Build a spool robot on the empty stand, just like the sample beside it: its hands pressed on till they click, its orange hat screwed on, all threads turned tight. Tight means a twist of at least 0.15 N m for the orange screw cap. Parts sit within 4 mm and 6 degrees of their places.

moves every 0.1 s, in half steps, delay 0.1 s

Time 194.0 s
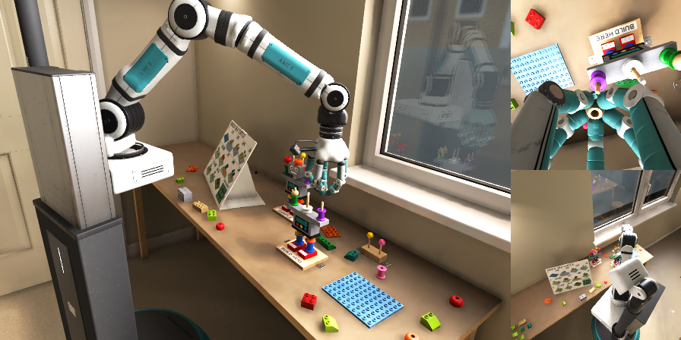C521 R551593466499600497562503579016t500482644i515495644m509512644r491512643l485495644e462484483

R494518498499500502500
R496514499
R497510501l511503494
R497508501
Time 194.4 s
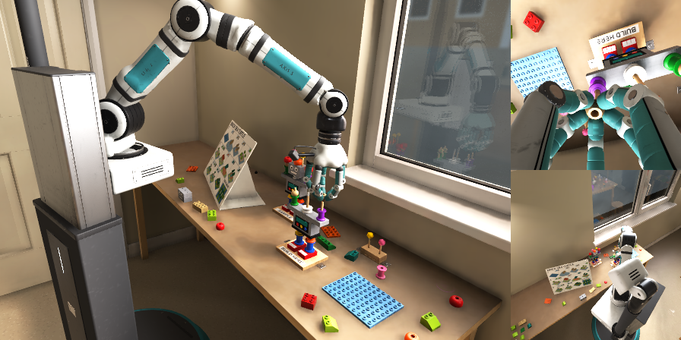C521 R550597466498600496561505579016t500482644i515495644m509512644r491512644l485495644e463486483

R497508501
R497508501
R497506501m495494496
hold
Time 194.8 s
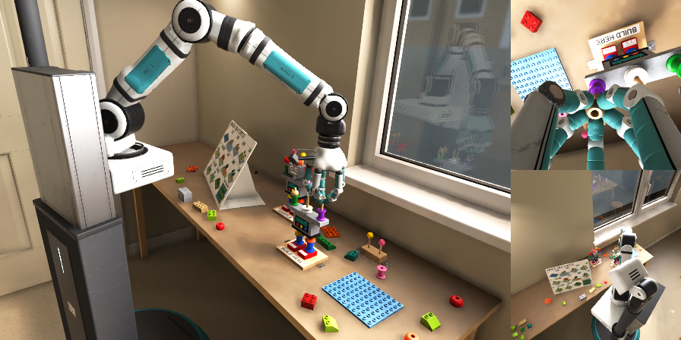C521 R550599466498600496561505579016t500482644i515495644m509512644r491512644l485495644e464486483

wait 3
Rm496493496
R494496501
hold
R496498502
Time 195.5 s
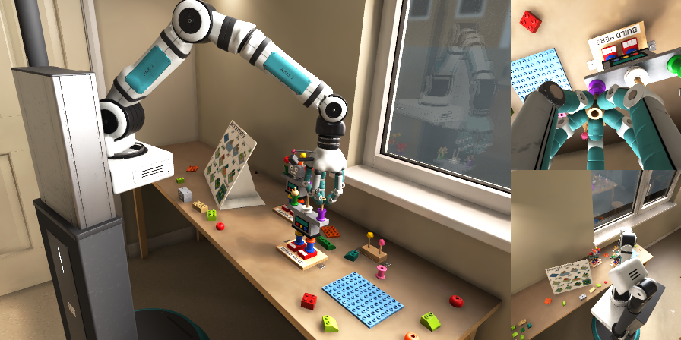C521 R550600466498600496561505579016t500482644i515495644m509512644r491512644l485495644e464486483

hold
hold
hold
R497506501
R497516501
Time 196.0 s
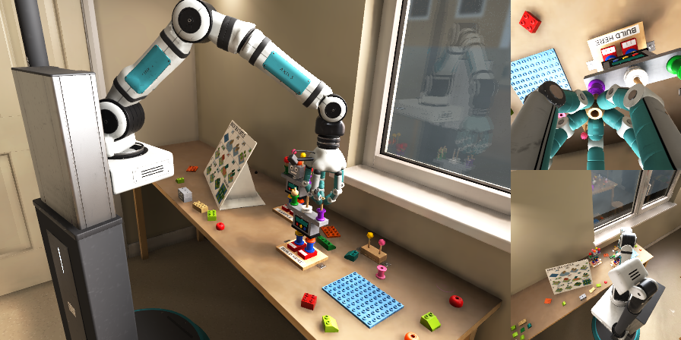C521 R550600466498600496561505579016t500482644i515495644m509512644r491512644l485495644e464486483

R497520501
R497518501
R497510501
hold
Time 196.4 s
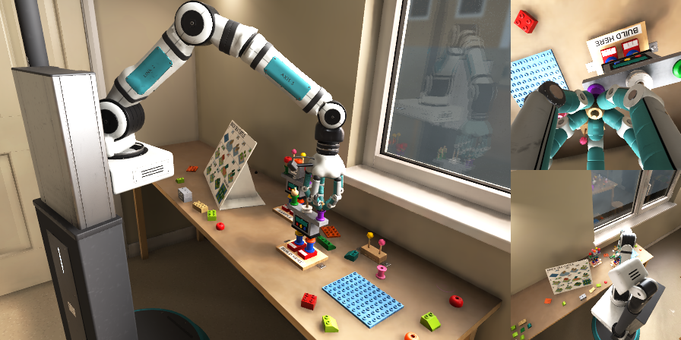C521 R550604466498600496561505579016t500482644i515495644m509512644r491512644l485495644e465488483

hold
Rt500503498i493502496m497495497r503496497l508502495
R497498501t500501500i497501499m499498499r501499499l503501499
Rt500499500i501500500m500501500r500501500l499500500
Rr500501500
Rt500499500m501501500r499501500
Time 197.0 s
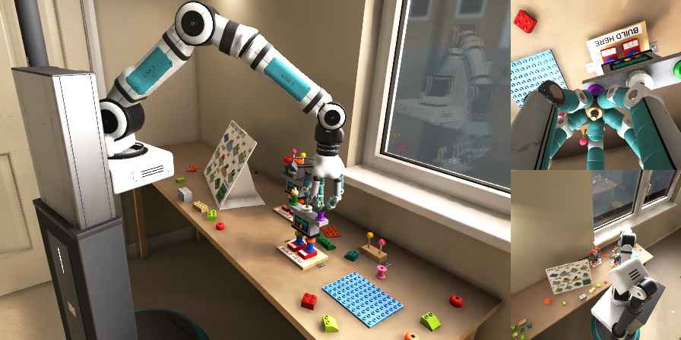C521 R550604466498600496561505579018t500482645i516495644m509513644r491513644l484495645e465488483

Rt500499500i501500500l499500500
hold
hold
Rm501501500r499501500
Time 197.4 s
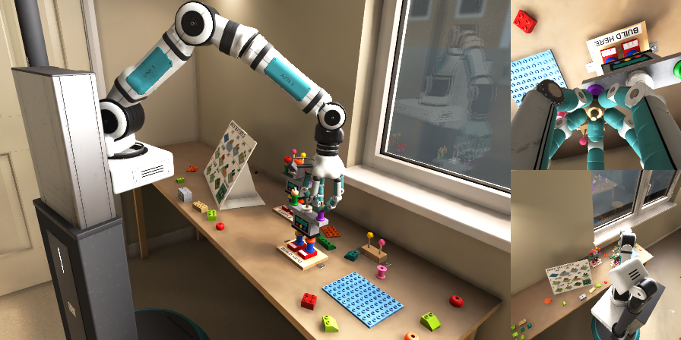C521 R550604466498600496561505579020t500480645i517495644m510514644r490514644l482495645e465488483

Rr500501500
R498484499t500496501i504498501m503505501r497504501l496498501
R496464499t500491501i509497501m506509501r494508502l491497501
R485446512t500488501i513496501m508511501r492511502l487496501
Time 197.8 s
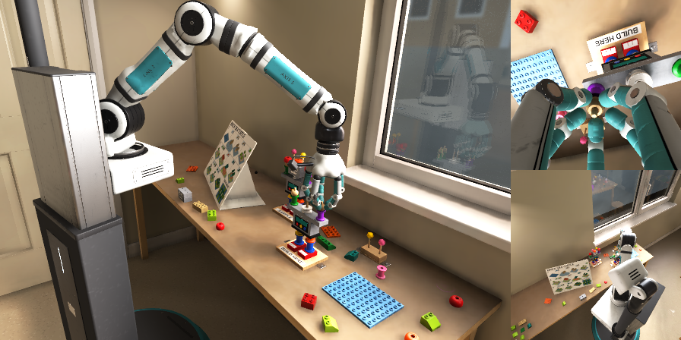C521 R550602466498600496561505579025t500478645i519494645m512516645r488516644l480494645e465488483

R469436532t500487501i514495502m509512502r491512502l486495501
R448448556500502500500t500490501i512496501m507510501r493510501l489496501
R427474579501504498500
R415500590501504498500t500497500
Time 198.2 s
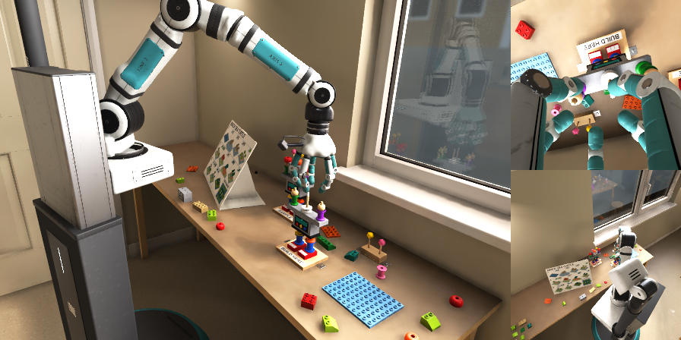C521 R542591475498600496562504578056t500464647i534489646m521529646r479529646l466489646e456479486

R413516593502504501500
R413522593502504501500l499500500
R414524592502504501500
R412524590502504501500
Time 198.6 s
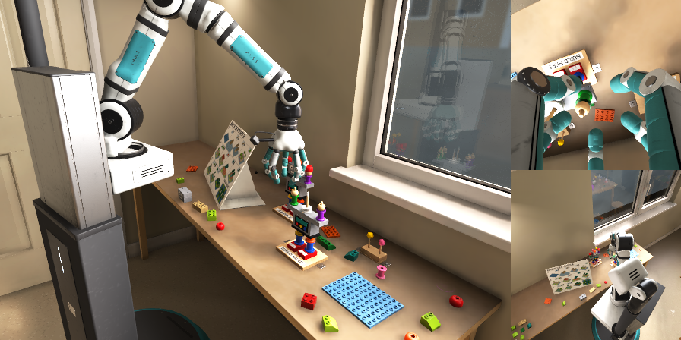C521 R523595496499600496565504576060t500462646i536488646m522531646r478531646l464488647e444471494

R412524588503504499500
R410524587503506499500
R409526585502506501500
R407526584502504501500
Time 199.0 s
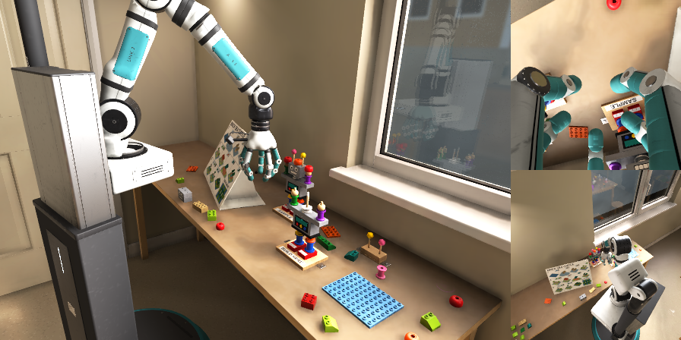C521 R503601516499600497568503573060t500462646i536488646m522531646r478531646l464488647e434467500

R406524582503504499500
R406524582503506499500
R405526580503506499500
R402526577502504501500
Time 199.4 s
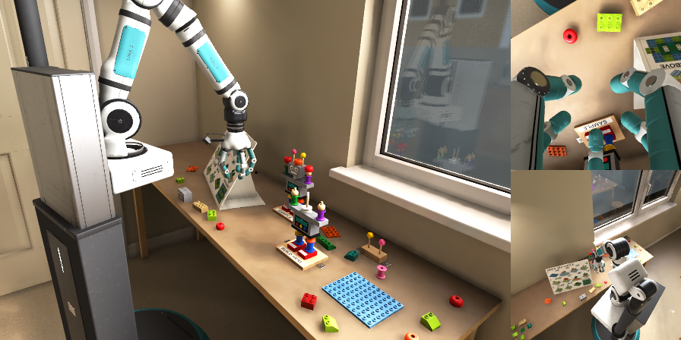C521 R482607534500600497571502571060t500462646i536488646m522531646r478531646l464488647e427465505

R401524575503504502500
R402524574504506501500
R399526572
R397526570502504501500
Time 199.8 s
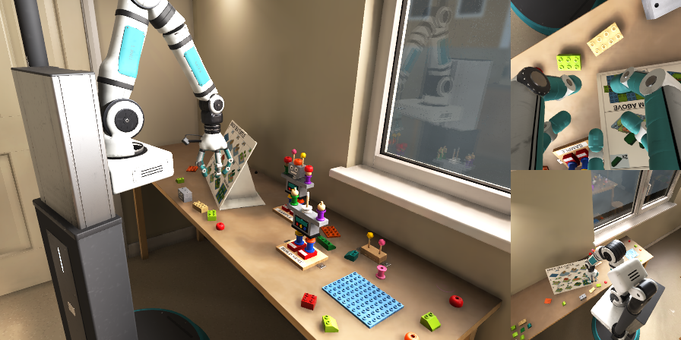C521 R461612550500600498573501568060t500462646i536488646m522531646r478531646l464488647e421465510

R397524570503506502500
R395524569
R396526568503504502500
R399528567
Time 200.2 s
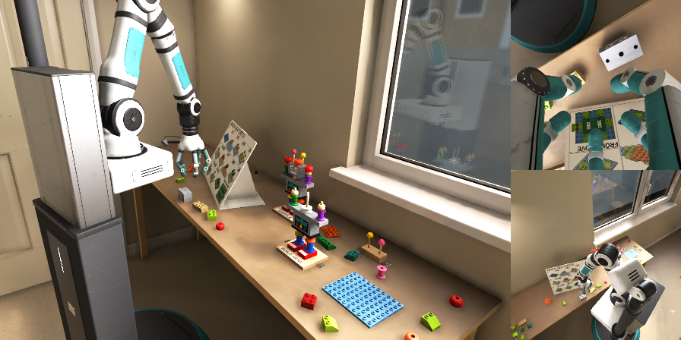C521 R437618566500600499575500566060t500462646i536488646m522531646r478531646l464488647e417466520

R403532565502502501500
R423534549502502501500
R454536532
R480528515
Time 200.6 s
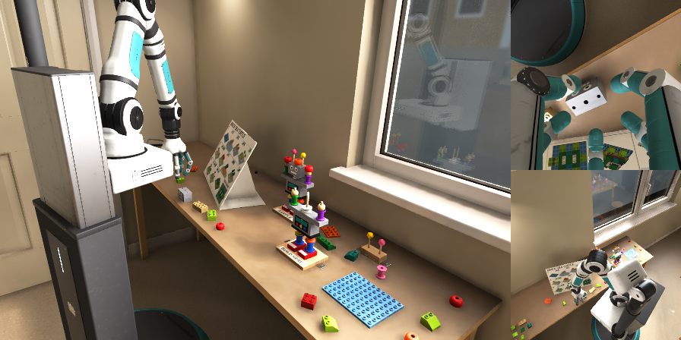C521 R419626578501600499577500564060t500462646i536488646m522531646r478531646l464488647e411471533

hold
hold
hold
hold
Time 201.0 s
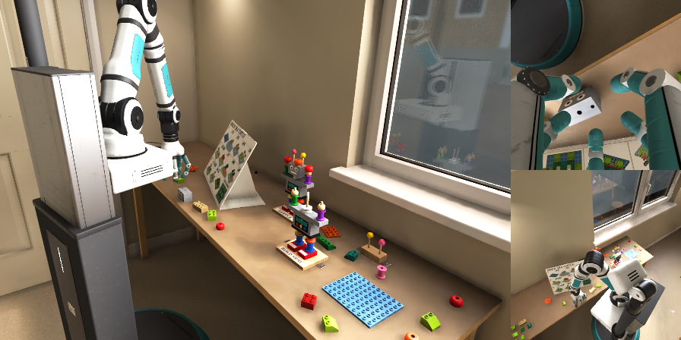C521 R417628579500600500577500564060t500462646i536488646m522531646r478531646l464488647e410473537

hold
hold
R502500497
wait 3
B499497500
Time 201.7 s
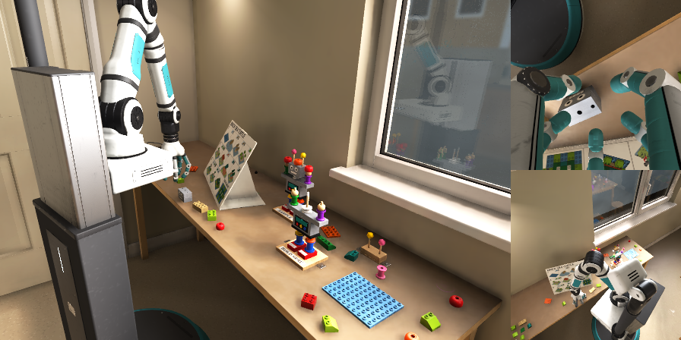C521 R418629579500600500577500564060t500462646i536488646m522531646r478531646l464488647e410473537

B498489500
B496478500
B494466500
B493457500
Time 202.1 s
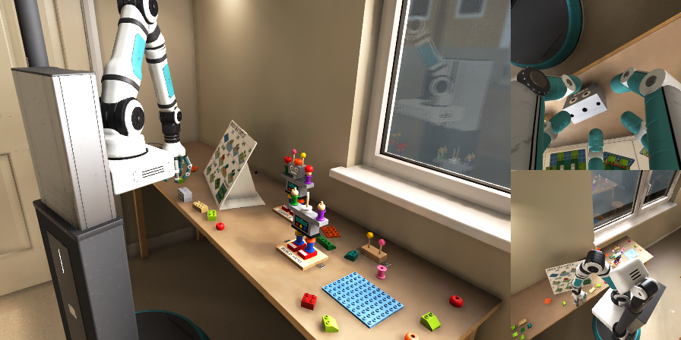C521 R420629576500600499577500564060t500462646i536488646m522531646r478531646l464488647e414473533

B491449500
B490443499
B489439499
B489437500
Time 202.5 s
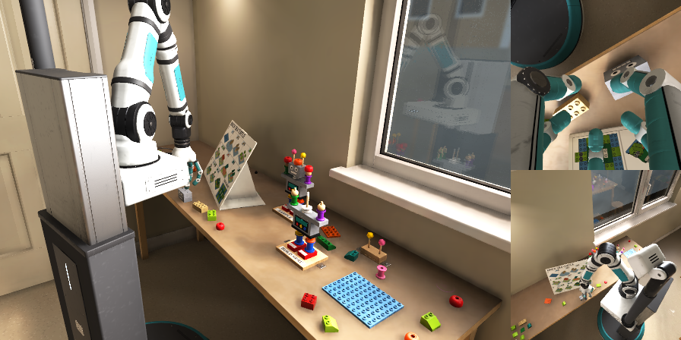C521 R433629561500600500577500564060t500462646i536488646m522531646r478531646l464488647e428473516

B489436500
B489437499
B490440499
B491446500
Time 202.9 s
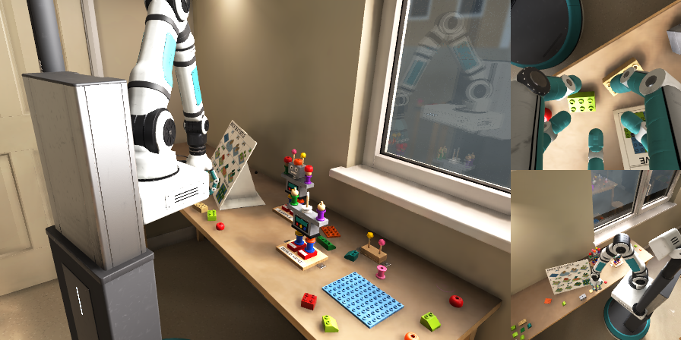C521 R453629536500600500577500564060t500462646i536488646m522531646r478531646l464488647e446473494

B492453500
B493461500
B494470500
B496481500
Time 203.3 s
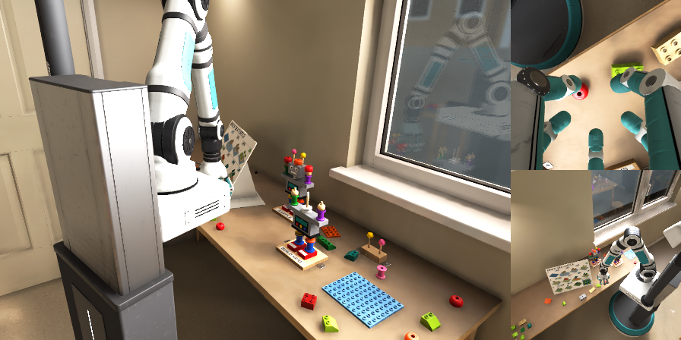C521 R467628520500600500577500564060t500462646i536488646m522531646r478531646l464488647e460473478

B499492500
hold
R499500502
hold
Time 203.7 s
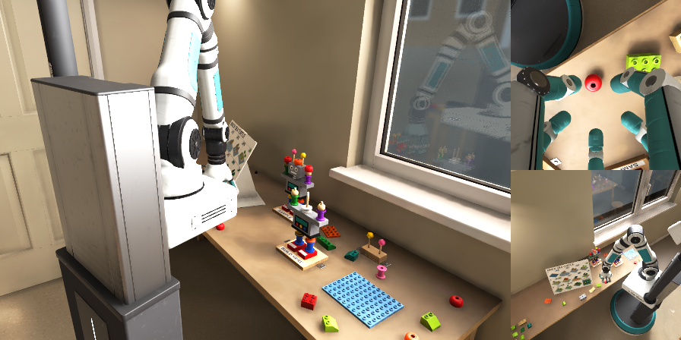C521 R470628516500600500577500564060t500462646i536488646m522531646r478531646l464488647e463473474

hold
hold
hold
hold
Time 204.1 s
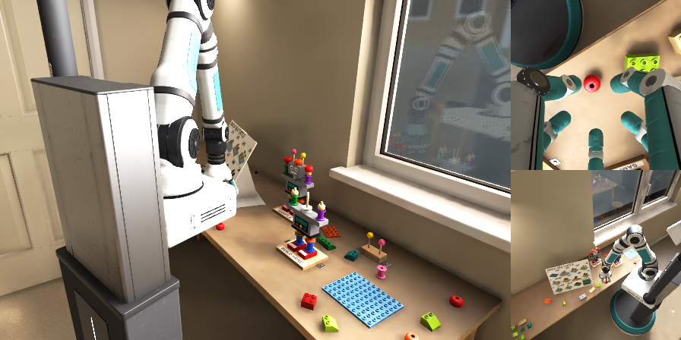C521 R470629516500600500577500564060t500462646i536488646m522531646r478531646l464488647e463473474

R506516492500504500500
R512532486500506500500
R514540486500508500500
R514536486502508501500
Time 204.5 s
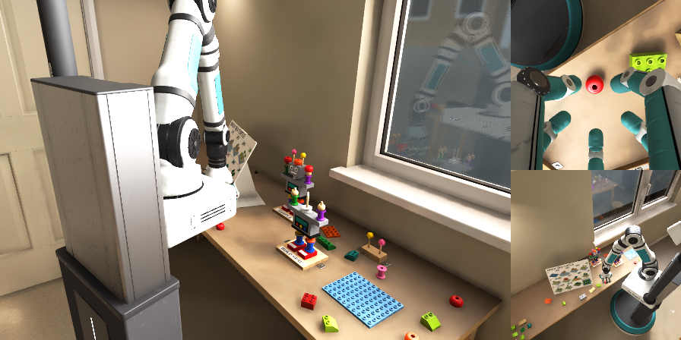C521 R471632515500600499578500562060t500462646i536488646m522531646r478531646l464488647e464475477

R508522491
R502506494
R499498497501500498500
hold
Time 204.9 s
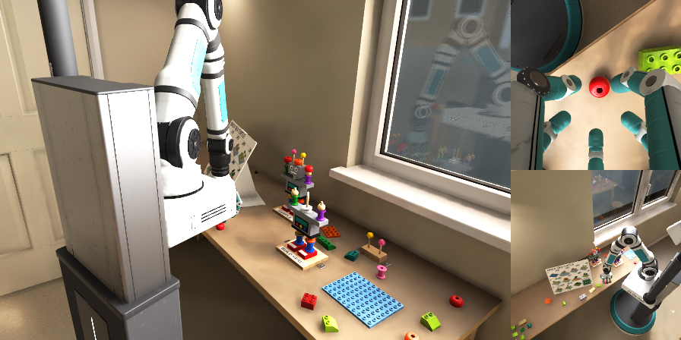C521 R473638513499600500580501559060t500462646i536488646m522531646r478531646l464488647e467478481

hold
R497506501t500501500i499500500m500499500r501499500l502501500
R495516504t500505500i496501500m498497500r503496500l505502500
R495522504
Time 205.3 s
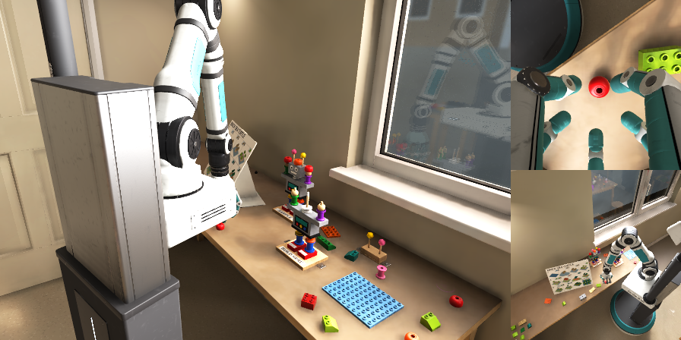C521 R473638513500600500580500559060t500462646i536488646m522531646r478531646l464488647e466479482

R498526503t500505500i496502500m498497500r503496500l505501500
R499532502500500500500t500505500i496502500m498497500r503496500l505501500
R499536497t500505500i496501500m498497500r503496500l505501500
R499530497t500505500i496501500m498497500r503496500l505502500
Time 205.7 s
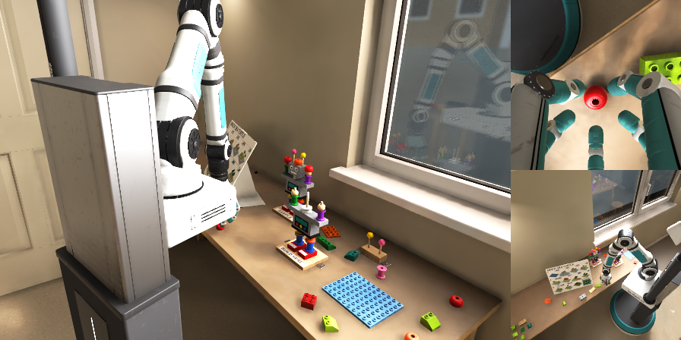C521 R472644514500600500580500559050t500468646i532490646m520528646r481526646l470490647e467484487

R501520498t500505500i496501500m498497500r503496500l505502500
R499510497t500505500i496501500m498497500r503496500l505502500
R499502497t500505500i496501500m498497500r503496500l505502500
Rt500505500i496501500m498497500r503496500l505501500
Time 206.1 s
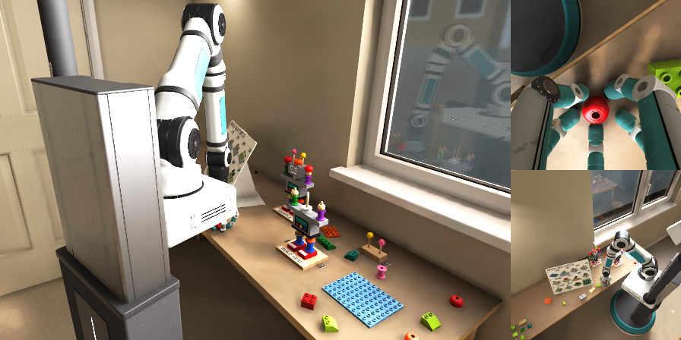C521 R472649514500600500580500559039t500475646i527491646m518524646r485521647l475492647e468487492

Rt500505500i496502500m498497500r503496500l505501500
Rt500505500i496502500m498497500r503496500l505501500
Rt500499500i496502500m497497500r500499500l505502500
Ri495501500m497497500r500500499l501500499
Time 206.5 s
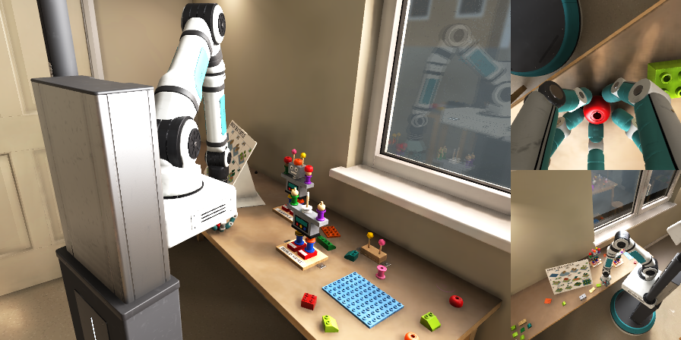C521 R472649514500600500580500559030t500480647i523493647m515521646r487518647l480493647e468487491

Rt500499500i499500500m497497501
Rt500506498i493502497m497495498r505494497l508502497
Rt500516492i481506489m489484489r513482489l522507488
R501496496t500523486i470510479m482475479r520473479l533511478
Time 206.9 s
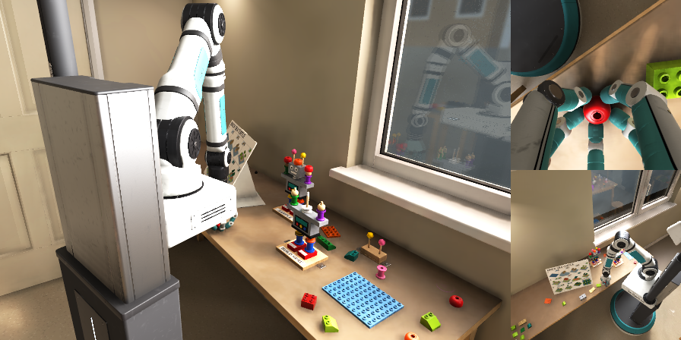C521 R472649515500600500580500559028t500479647i521493647m513519647r487518646l481493647e467487491

R502476497t500525484i467511475m480472476r521471475l534512474
R512450496500502500500i467511475m481473477
R538424494500508500500t500523485
R568408492500510500500l533511474
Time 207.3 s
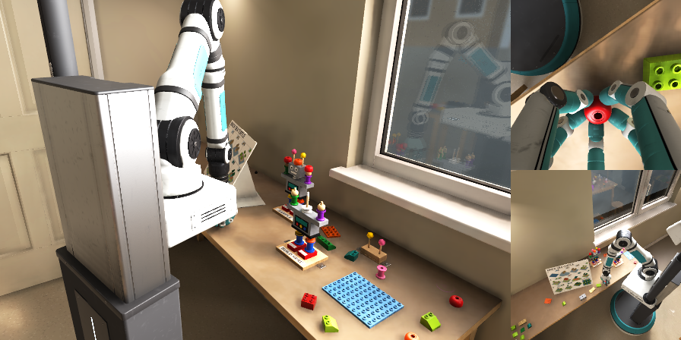C521 R473644514500600500581500559024t500482646i520493646m512518646r489516646l483494646e467483487

R592408489500512500500
R603416487500516500500
R604420481500518500500
R604418474498516499500
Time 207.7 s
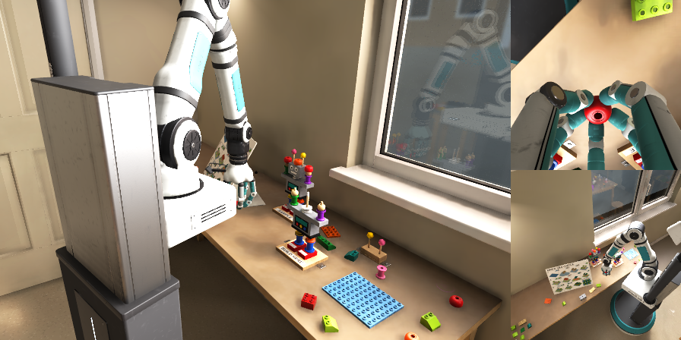C521 R491625512500600501586500551024t500482646i520493646m512518646r489516646l483494646e472472469

R601418464498516499500
R599418456498518499500
R593420444498518499500
R588420436498516499500
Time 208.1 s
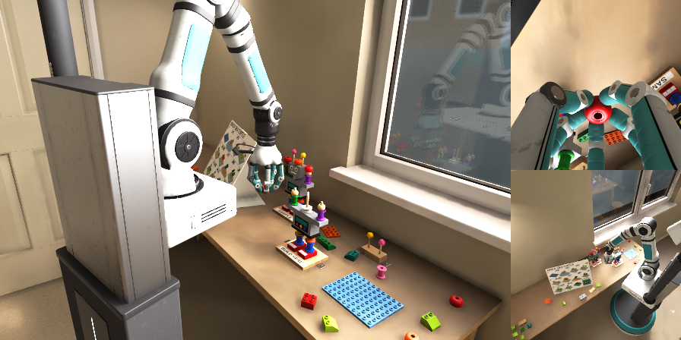C521 R513607505499600500592501539024t500482646i520493646m512518646r489516646l483494646e474466453

R583426433498514499500
R577438436498510499500i468512475
R555470450498506499500
R536496468498504499500
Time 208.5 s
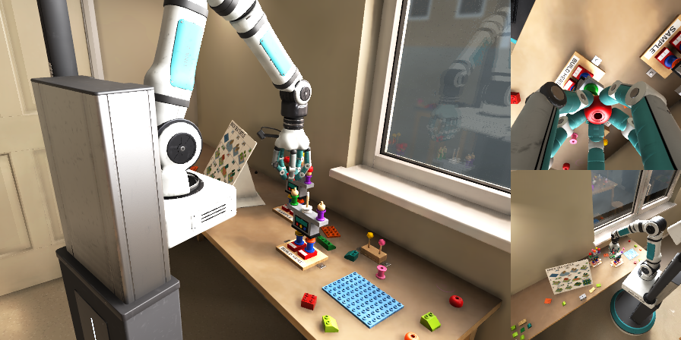C521 R531592492499600500596501529024t500482646i520493646m512518646r489516646l483494646e471464442

R517506485
hold
hold
hold
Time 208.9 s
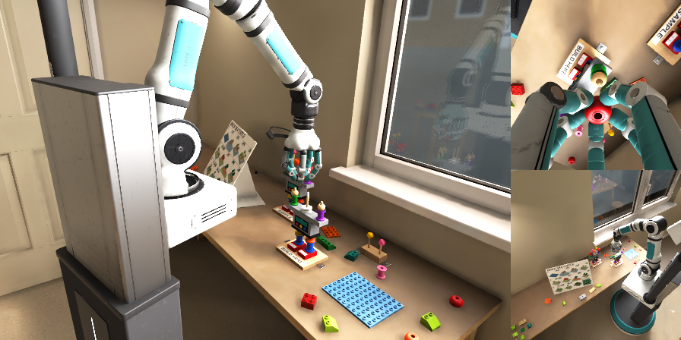C521 R536592487499600500596501528024t500482646i520494646m512518646r489516646l483494646e473464442

hold
R493504503
R487512506
R485518504
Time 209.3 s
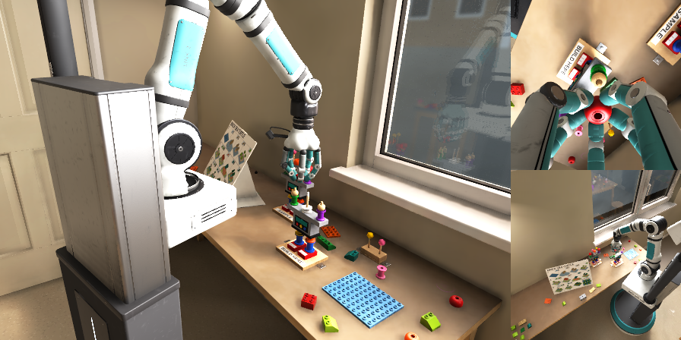C521 R535592488500600500596500528024t500482646i520494646m512518646r489516646l483494646e472464442

R488522504
R493520503500502500500
R497514501
R499510497500500500500t501523485i468513476m482473477l533512473
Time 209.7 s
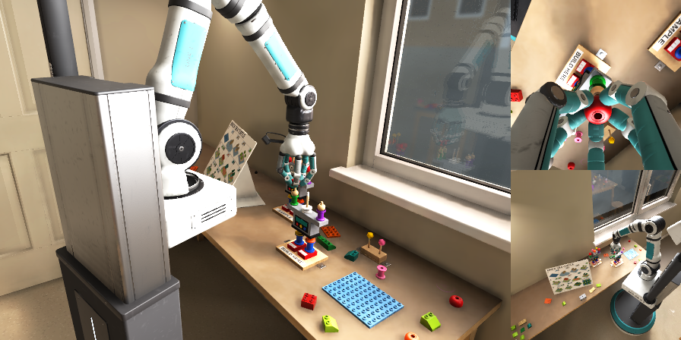C521 R533597489500600499596501527024t500482646i520494646m512518646r489516646l483494646e474464444

R499510497
R499508497
R499504497
R501502498
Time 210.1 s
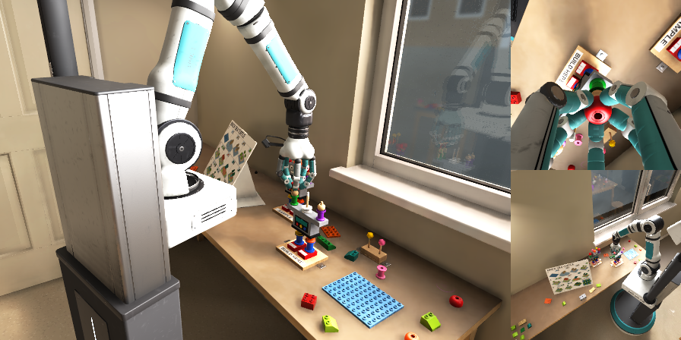C521 R533599489499600499596501527024t500482646i520494646m512518646r489516646l483494646e475465445

Rt501523486r521472475
hold
Rt501522486
Rt501522485
R499502497
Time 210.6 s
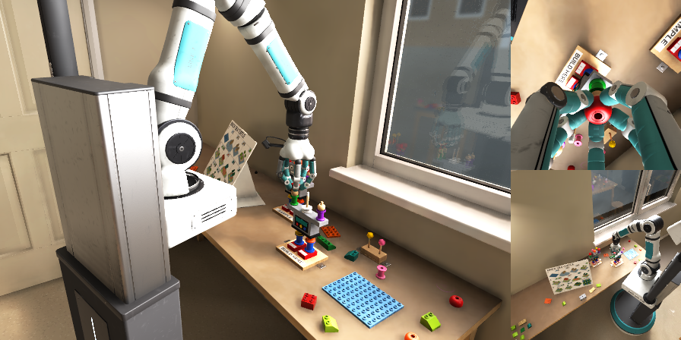C521 R533599489499600499596501527024t500482646i520494646m512518646r489516646l483495646e476465446

R499508497
R499510497
R498510499
R499512497
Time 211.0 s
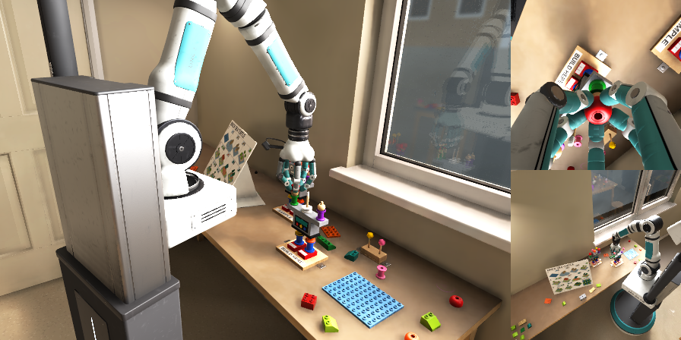C521 R533601489500600499596500527024t500482645i520494646m512518646r489516646l483495646e477465446

R499516497
R498520496t501522486i469512477m482472478
R499522494t500523485i467510476m481473477r519472476l532511475
R499526494
